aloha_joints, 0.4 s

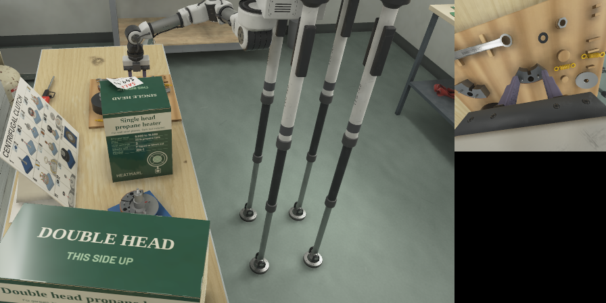R joints 80 84 -105 93 -97 76 101, 680 -291 46, 0 0 -100, -100 -7 0, 46. Torso joints 677. Base. Camera 556 1378 1035, -14 -76 -64, -99 13 6
[1.398, 1.467, -1.824, 1.626, -1.692, 1.327, 1.762, 0.42, 0.677, 0.000, 0.000, 0.000]

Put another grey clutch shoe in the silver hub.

[1.397, 1.464, -1.827, 1.624, -1.694, 1.324, 1.762, 0.23, 0.677, 0.000, 0.000, 0.000]
